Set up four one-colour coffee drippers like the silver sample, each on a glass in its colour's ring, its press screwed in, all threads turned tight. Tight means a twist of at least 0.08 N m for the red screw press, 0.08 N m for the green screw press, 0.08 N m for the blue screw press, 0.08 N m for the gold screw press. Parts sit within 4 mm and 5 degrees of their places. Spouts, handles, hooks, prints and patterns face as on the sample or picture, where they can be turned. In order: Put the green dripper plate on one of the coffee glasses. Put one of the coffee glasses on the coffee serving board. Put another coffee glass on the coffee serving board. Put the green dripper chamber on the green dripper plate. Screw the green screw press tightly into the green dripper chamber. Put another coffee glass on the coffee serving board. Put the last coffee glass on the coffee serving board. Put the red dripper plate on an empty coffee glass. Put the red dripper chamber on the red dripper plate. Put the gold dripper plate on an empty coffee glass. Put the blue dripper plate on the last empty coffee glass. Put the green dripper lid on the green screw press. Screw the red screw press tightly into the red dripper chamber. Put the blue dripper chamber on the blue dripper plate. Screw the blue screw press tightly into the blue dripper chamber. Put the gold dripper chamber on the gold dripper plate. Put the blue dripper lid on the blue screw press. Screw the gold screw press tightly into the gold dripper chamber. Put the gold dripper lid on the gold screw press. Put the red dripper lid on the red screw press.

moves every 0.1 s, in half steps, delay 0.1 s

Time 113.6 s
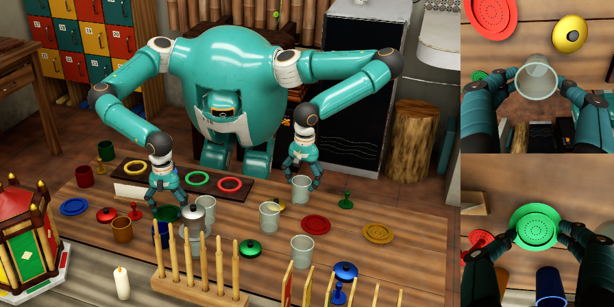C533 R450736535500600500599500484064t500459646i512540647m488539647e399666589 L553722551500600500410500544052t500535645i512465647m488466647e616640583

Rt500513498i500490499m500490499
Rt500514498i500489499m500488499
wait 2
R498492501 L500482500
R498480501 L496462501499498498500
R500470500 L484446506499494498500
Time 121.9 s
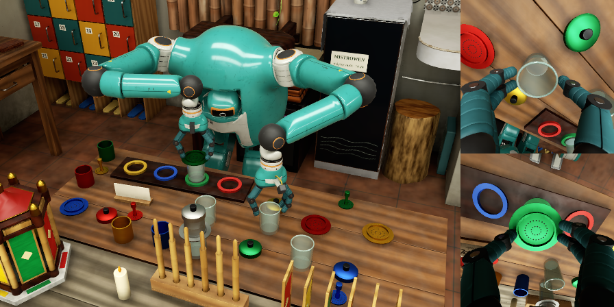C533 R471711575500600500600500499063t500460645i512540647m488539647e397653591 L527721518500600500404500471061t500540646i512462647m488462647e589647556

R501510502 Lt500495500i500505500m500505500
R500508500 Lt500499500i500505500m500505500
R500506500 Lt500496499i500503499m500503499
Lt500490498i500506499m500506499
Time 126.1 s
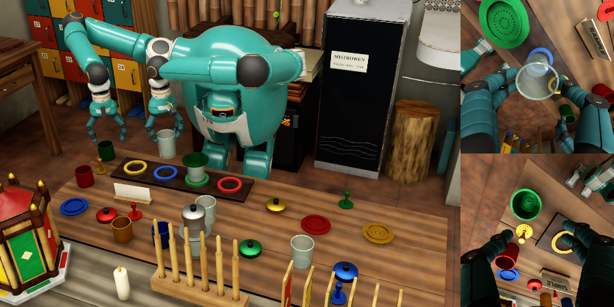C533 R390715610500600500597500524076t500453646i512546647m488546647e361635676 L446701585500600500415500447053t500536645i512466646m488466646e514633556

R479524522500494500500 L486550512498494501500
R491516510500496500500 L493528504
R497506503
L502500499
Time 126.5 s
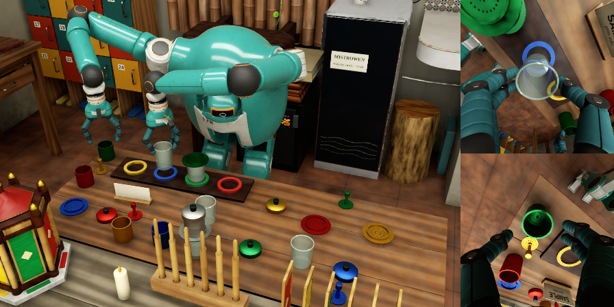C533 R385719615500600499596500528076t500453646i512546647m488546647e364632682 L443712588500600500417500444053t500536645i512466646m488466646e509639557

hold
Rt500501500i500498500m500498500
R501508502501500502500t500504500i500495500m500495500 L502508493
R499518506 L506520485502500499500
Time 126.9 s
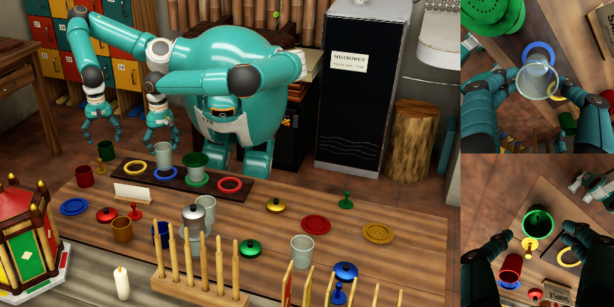C533 R385719615500600499596500528076t500453646i512546647m488546647e364632682 L443713588500600500417500444053t500536645i512466646m488466646e509639557

R499530506i500495500m500495500 L506522485
R500534503t500505500i500495500m500495500 L502516493
R500530500i500495500m500495500 L499512498
R500522500t500505500i500495500m500495500 L500512500
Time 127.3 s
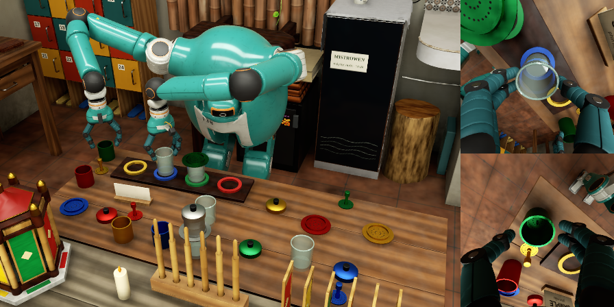C533 R385725616500600500596500529066t500457646i512540647m488540647e363633680 L444717585500600500417500444053t500536645i512466646m488466646e510641555

R500512500t500505500i500495500m500495500 L500512500
Rt500505500i500495500m500495500 L500510500
Rt500505500i500495500m500495500
R500500500t500505500i500495500m500495500
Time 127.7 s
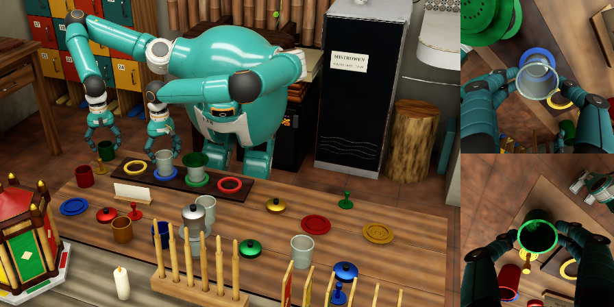C533 R385728616500600500596500528054t500464646i512534647m488534647e362634679 L443719585500600500417500444052t500536645i512466646m488466646e510643555

Rt500500499i500499500m500499500
Rt500505499i500497499m500497499
Rt500510498i500493498m500493498 L500504500t500488498i500509499m500509499
Rt500515497i500490498m500490498 Lt500495500i500504500m500504500
L502500499t500501500i500499500m500499500
Rt500514497i500490498m500489498 Lt500502500i500498500m500498500
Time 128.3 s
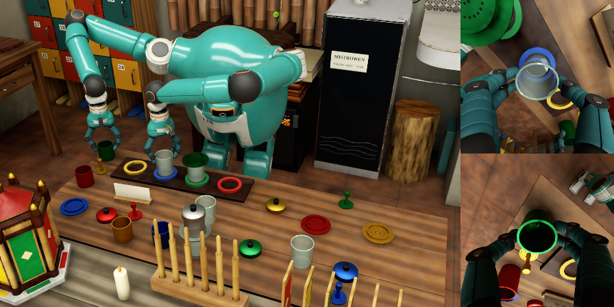C533 R385728616500600500596500528049t500466645i512532646m488532646e362634679 L443719585500600500417500444054t500536645i512465647m488465647e509643555

Ri500489498 L500500500t500503500i500497500m500497500
L500498500t500504500i500496500m500496500
Lt500510500i500490500m500490500
Lt500508500
hold
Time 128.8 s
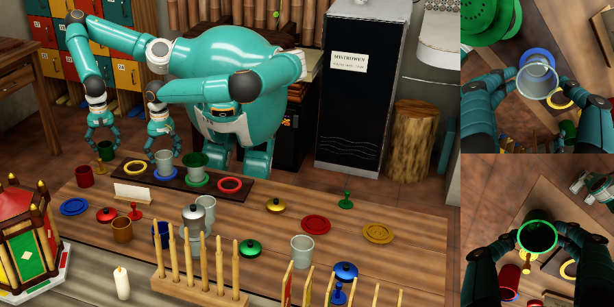C533 R385728616500600500596500528048t500466645i512532646m488531646e362634679 L444719585500600500417500444064t500542645i512460647m488460647e510643555

Lt500502500
Lt500497500i500503500m500503500
R500490500500498500500 L500486500500498500500t500488500i500512500m500512500
R502476499500496500500 L503466500500494500500t500488500i500512500m500512500
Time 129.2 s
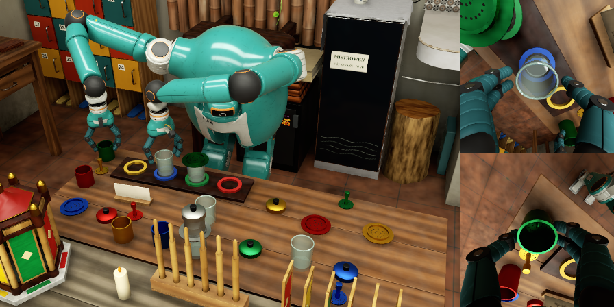C533 R385728616500600500596500529048t500466645i512532646m488531646e362634679 L444718585500600500417501444072t500545645i512456647m488456647e510643555

R506462495500494500500 L515446496500490500500t500488500i500512500m500512500
R509452490500492500500e504498505 L532438492500488500500t500496500e538456492
R521448478500490500500e497508490 L561450480500488500500t500496500i500503500m500503500e564460483
R534450466500488500500 L588470471500486500500i500502500m500502500e589474473
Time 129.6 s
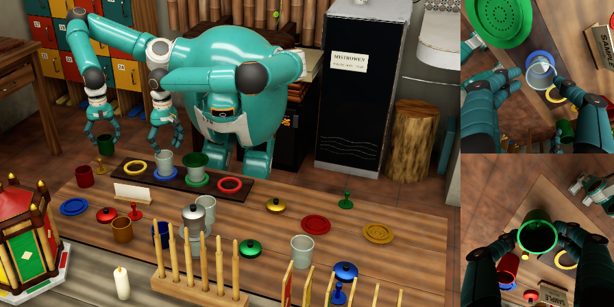C533 R387719614500600500594500533048t500466645i512532646m488531646e363633680 L449707584500600500422500438048t500533646i512468647m488468647e514636555

R543452461501488502500 L602486467500486500500t500495500i500505500m500505500e605480473
R546454462501490502500 L607492466502486499500t500495500
R547456463500490500500 L608494467502486499500t500496499i500503499m500503499
R549456465500488500500 L607494469500488500500t500498500i500502500m500502500
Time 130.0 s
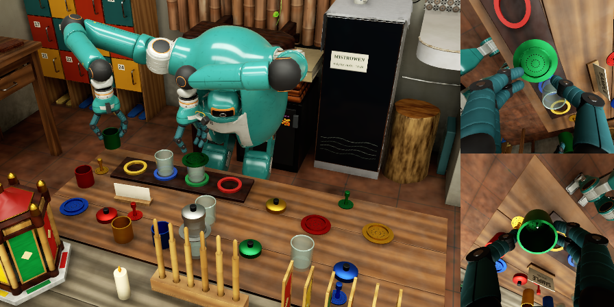C533 R396709606499600500591501541048t500466645i512532646m488531646e360637672 L471704577500600500429500430039t500529646i512473647m488472647e536631549

R554464465502488499500 L605496467500488500500t500496499i500503499m500503499
R560470466500490500500 L607500466500486497500t500500501i500501500m500501500
R564476468500490500500e503512417 L607504466500486497500e619500521
R565480469500490500500 L605506467502486499500e616502533
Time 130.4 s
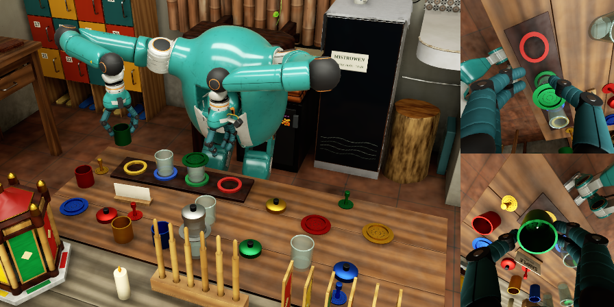C533 R409701598499600500587500549048t500466645i512532646m488531646e358641656 L494703570500600500436500423035t500526645i512474646m488474646e562632549

R566482473500490500500 L605506467500486500500e617508543
R568484475499488498500 L607508466499486498500e614510553
R569486474499488498500 L607510466499488498500t500500499e606512562
R571490472500490500500 L607510466500488497500e599512569
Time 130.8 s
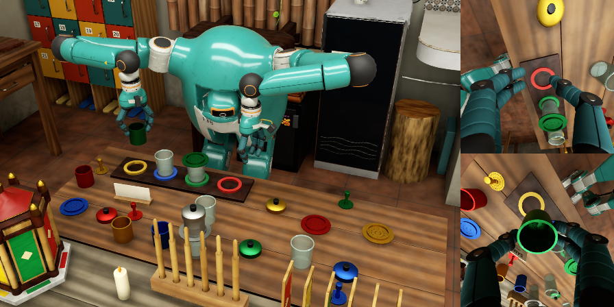C533 R424697592500600500583500556048t500466645i512532646m488531646e361643637 L517705562499600500444500417036t500528646i512474646m488474646e588633559

R571492472500490500500 L609512469500486497500e590512576
R571496472502490499500 L609514472500486500500
R571498472502490499500 L609514475500486500500
R570500475499488498500 L609514475499486498500
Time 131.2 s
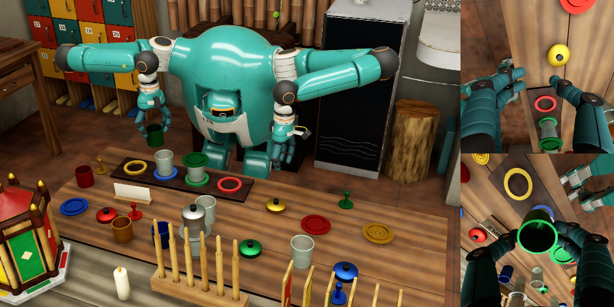C533 R439696586500600501578500563048t500466645i512532646m488531646e370644618 L541707556499600501453500412036t500527645i512474646m488474646e609636576

R569500474499488498500 L607514476499486498500
R571502472500490500500 L606516474499486498500
R571506472500490500500 L606524474499486498500
R571508472499488498500 L603534477500486500500e520504556
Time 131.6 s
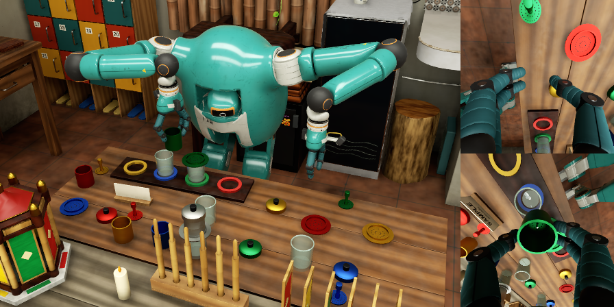C533 R455696581499600501573500569048t500466645i512532646m488531646e382645603 L564711550500600500463500407036t500527645i512474646m488474646e621637594

R565508475499488498500 L591538479500488500500e515506540
R557508478500490500500 L580536480499488498500e509504526
R544512484500490500500 L565530485499486498500e504498517
R529516489499490498500 L549524490500486500500e502500509
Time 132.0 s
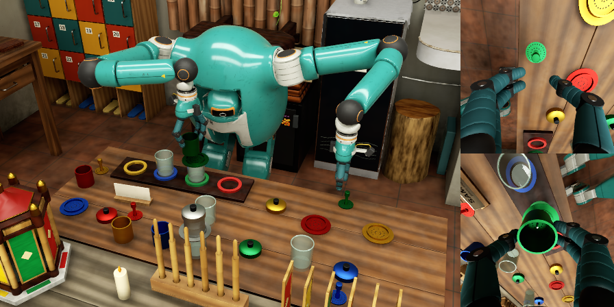C533 R469698576499600501567500575048t500466645i512532646m488531646e395647593 L584719546500600500472500404036t500527645i512474646m488474646e624637604

R515510493499492498500 L526512494500490500500e501500504
R504504499 L507502496499496498500e500502500
hold
hold
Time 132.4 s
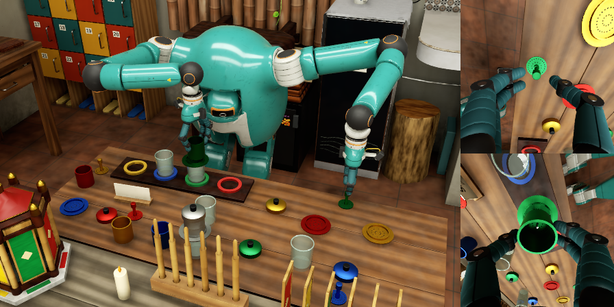C533 R472700575500600500563500578048t500466645i512532646m488531646e398648590 L589721545500600500478500403036t500527645i512474646m488474646e624637605

R495504504 L496508501t500498500i500502500m500502500
R492510506 L494516499t500496500i500504500m500504500
R494512505 L496522501
R498512501 L498524501t500496500i500504500m500504500
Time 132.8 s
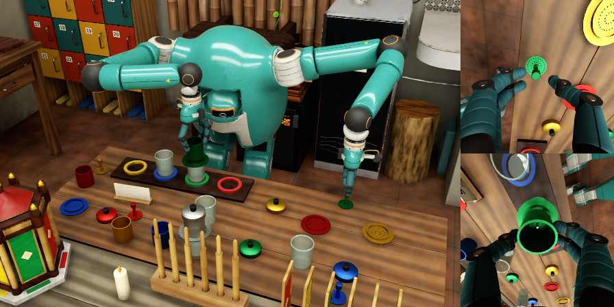C533 R471702575500600500563500578048t500466645i512532646m488531646e397649591 L588723545500600500478500403031t500525645i512477646m488476646e624638604

R500512500 L500520500t500496500i500504500m500504500
R500510500 L500514500t500496500i500504500m500504500
R500508500 Lt500496500i500504500m500504500
R501508502 L500502500t500496500i500504500m500504500
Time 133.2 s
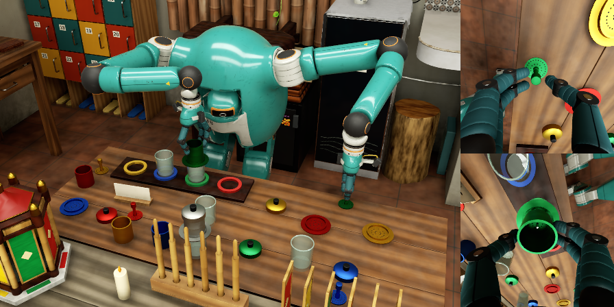C533 R470704575500600500563500578048t500466645i512532646m488531646e397650591 L588727545500600500478500403022t500520645i512481646m488481646e624638603

Lt500496500i500504500m500504500
Lt500496500i500504500m500504500
Lt500496500i500504500m500504500
Lt500496500i500504500m500504500
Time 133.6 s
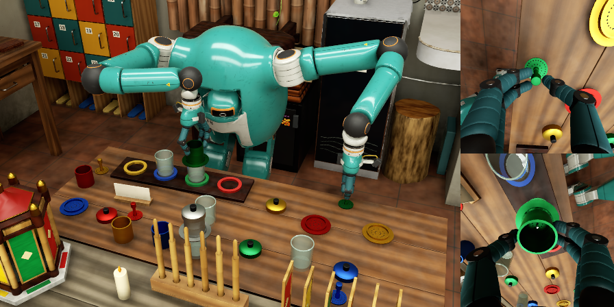C533 R471705576500600500563500578048t500466645i512531646m488531646e397651591 L588727545500600500478500403013t500516645i512485646m488485646e624638602

Lt500496500i500504500m500504500
Rt500510498i500492499m500492499 Lt500496500i500504500m500504500
R500500500t500503500i500497500m500497500 Lt500499500i500499500m500499500
R500498500t500499500i500501500m500501500 Lt500496498i500503499m500503499
Rt500498500i500502500m500502500 Lt500491496i500507497m500507497
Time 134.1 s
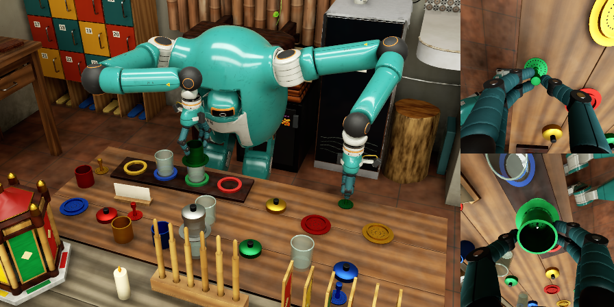C533 R471705576500600500563500578050t500466645i512532647m488532647e397651591 L588727545500600500478500403008t500513646i512488647m488488647e624638602

R500498500t500497500i500503500m500503500 Lt500488494i500510496m500510496
Rt500496500i500504500m500504500 Lt500489495
Rt500489500i500512500m500512500 Lt500489495i500510496
Rt500491500
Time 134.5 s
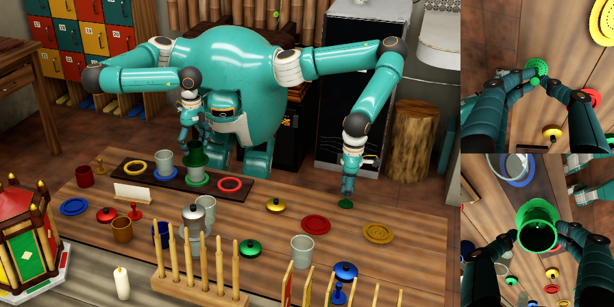C533 R471704576500600500563500578057t500462645i512536647m488536647e397651591 L588727545500600500478500403004t500511644i512489646m488490646e624638602

Ri500508500
hold
Rt500498500i500503500m500503500 L500496500
R500500500499496498500t500498500i500502500m500502500 L500480500500496500500
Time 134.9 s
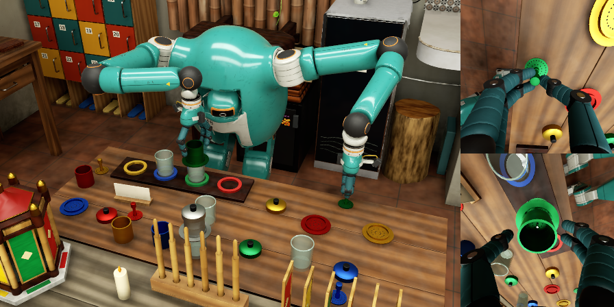C533 R471704576500600500563500578074t500454645i512545647m488545647e397651591 L588727545500600500478500403004t500511644i512489646m488490646e624638602

R500500500497492497500 L496462501500492500500
R498502501494488492500 L478446505500488500500
R496504501488488486500e471504519 L461434509500484500500
R496504501487488482500 L439430514500480500500
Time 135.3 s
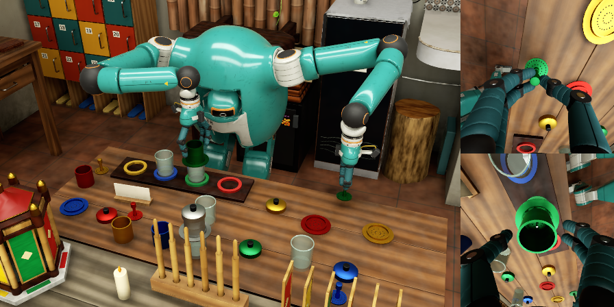C533 R471705576504600497558500582077t500452645i512547647m488547647e395651592 L585718546500600500485500401004t500511644i512489646m488490646e624637605

R497504503487486482500 L422430518500480500500
R497504503489486481500 L412436519501482502500
R497504500489486481500 L407444520501482502500
R497504500489488481500 L401454522501480502500
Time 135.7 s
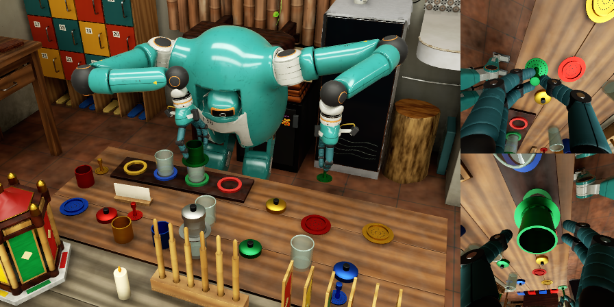C533 R470705576519597489550500587078t500452645i512547647m488547647e387654597 L568703549500600500499500400004t500511644i512489646m488490646e623637601

R497504500489488481500 L397464523501480502500
R497504503492486481500 L395468524501482502500
R497504503492486481500 L395470524501482502500e445484418
R498504501492488481500 L395470524501480502500
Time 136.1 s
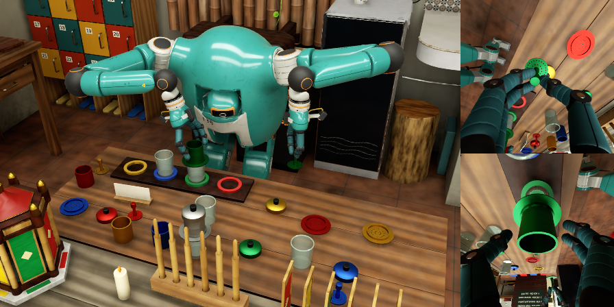C533 R470706576535593485541500591078t500452645i512547647m488547647e379659604 L545695555500600500513500401004t500511644i512489646m488490646e616635586

R497504500492488478500 L394470526500480500500
R497504500492486478500 L394476529503480500500
R496506501493486480500 L394476529501480502500
R498506501493486480500 L395476527501480502500e402470441
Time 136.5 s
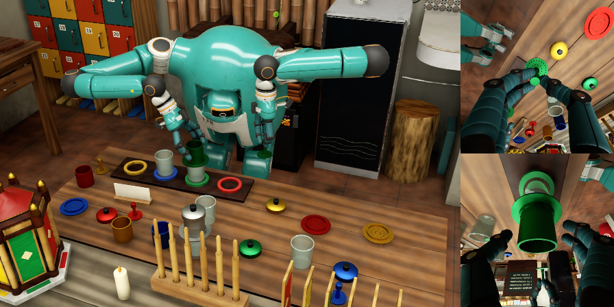C533 R470707576550585483532500595078t500452645i512547647m488547647e372665613 L522689560501600500527500404004t500511644i512489646m488490646e599631568

R497504500495488478500 L395476530501480502500e395466452
R497504500495488478500 L395478530501480502500e390468461
R497504500495486478500 L395482530500482500500e391472469
R497504500496486480500 L395486530498482501500e388474478
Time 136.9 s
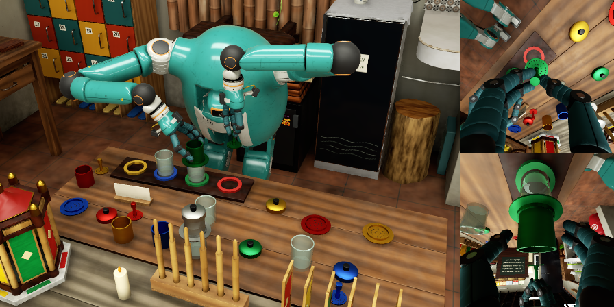C533 R469708576565575485522500597078t500452645i512547647m488547647e367670621 L500684567501600501541500409004t500511644i512489646m488490646e576624556

R497506500498488478500 L395490530500480503500e392478489
R497504500496488477500 L402498527501480502500
R497504500496486477500 L417506522501482502500
R499502498498486478500 L439514517501482502500
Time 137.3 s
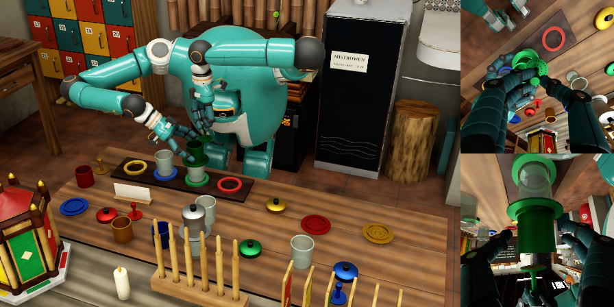C533 R469708576577563490513500599078t500452645i512547647m488547647e365676627 L478683573501600500554500416004t500511644i512489646m488490646e552619553

R502504499499488480500 L461520512500482500500
R500502500498492488500 L480514507498488501500
R500500500 L493504501
hold
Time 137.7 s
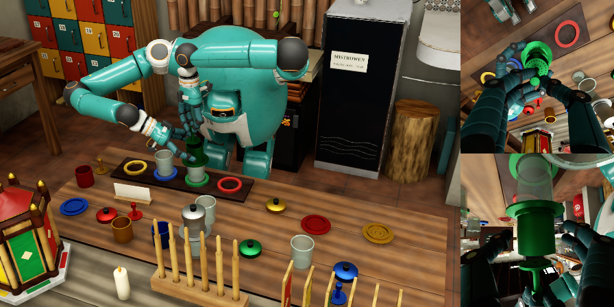C533 R469708576585553495505500600078t500452645i512547647m488547647e365682630 L470686575500600500563500422004t500511644i512489646m488490646e541619554

Lt500490496i500510496
Rt500505500i500496500m500496500 L501502502
Ri500495500m500495500 L505510503
R500502497t500505500 L507518505
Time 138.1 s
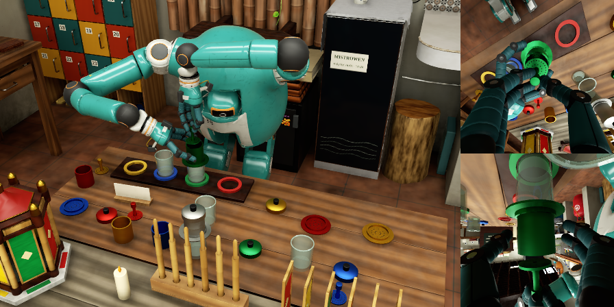C533 R469709576584553495505500600074t500454646i512545647m488545647e365682630 L470686575500600500562500422004t500511644i512489646m488490646e541619554

R500502497502500499500t500504500i500495500m500495500 L505518503
R500502497t500504500i500495500m500495500 L501514502
R499500498500500500500t500505500i500495500m500495500 L500514500
R500500500t500505500i500495500m500495500 L500518500
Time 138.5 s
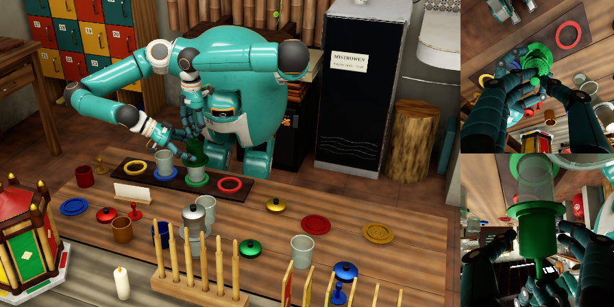C533 R469709575585553496505500600063t500459646i512539647m488539647e365683630 L471690576500600500563500422004t500511645i512489646m488490646e541621553

Rt500505500i500495500m500495500 L501528502
Rt500505500i500495500m500495500 L502536499
Rt500505500i500495500m500495500 L502534499
Rt500501500i500499500m500495500 L502528499
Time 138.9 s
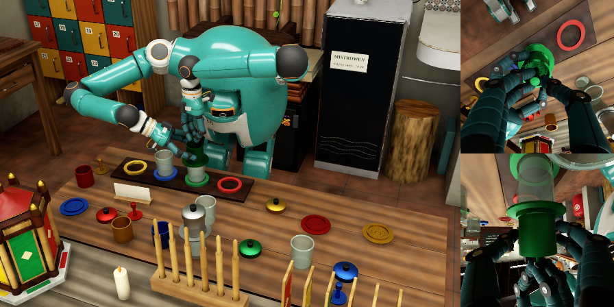C533 R469709575585553496505500600053t500465646i512535647m488534647e365683630 L471696576500600500562500422004t500511645i512489646m488490646e540623552

Rt500501500i500499500m500499500 L500518500
Rt500507499i500495499m500496499 L500510500
Rt500512497i500491498m500492498
Rt500515497i500489498m500489498
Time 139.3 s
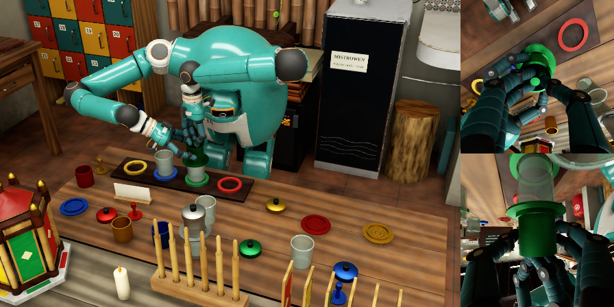C533 R469709575585553496505500600050t500466646i512534647m488533647e365683630 L471700576500600500562500422004t500511645i512490646m488490646e540625551

hold
Rt500514497i500488498m500489498
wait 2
Rt500521494i500482496m500483496 L502500499t500495498i500505498m500504498
R500502500t500530489i500475493m500476493 L502498499t500500499i500501500m500501500
Rm500476493 L501494502t500502500i500499500m500499500
Rt500531489i500475493m500475493 L501492502t500503500i500497500m500497500
R497504500 Lt500503500i500496500m500496500
